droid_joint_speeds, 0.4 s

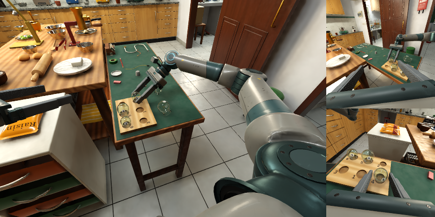R joints 70 55 -69 86 -57 64 -63, 669 -238 39, 10 78 -61, 99 -13 0, 61. L joints 53 39 -33 125 -108 60 10, 611 54 217, 47 -82 -33, -86 -51 4, 128. Torso joints 519. Camera 124 -46 487, 61 -40 -69, -55 -84 0

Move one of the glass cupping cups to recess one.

[0.01, -0.01, -0.01, -0.01, -0.01, 0.02, 0.02, 0.67, 0.00, 0.00, 0.00, 0.00, 0.00, 0.00, 0.00, 0.00, 0.000]
